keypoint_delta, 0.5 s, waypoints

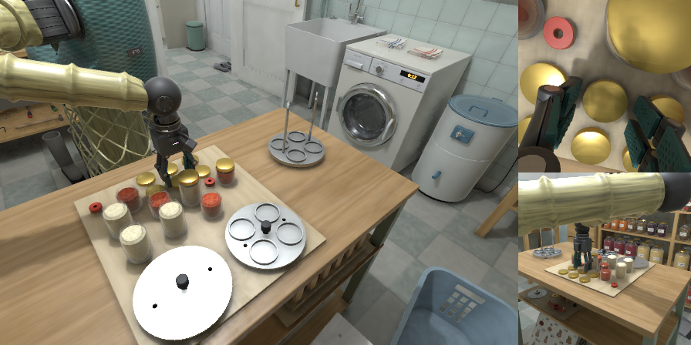R -211 520 593, 0 100 0, -78 0 -63, 60. Base. Camera 565, 2 65 76, 100 -3 0

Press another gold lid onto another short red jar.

R500516499500499502500499502 B500500501
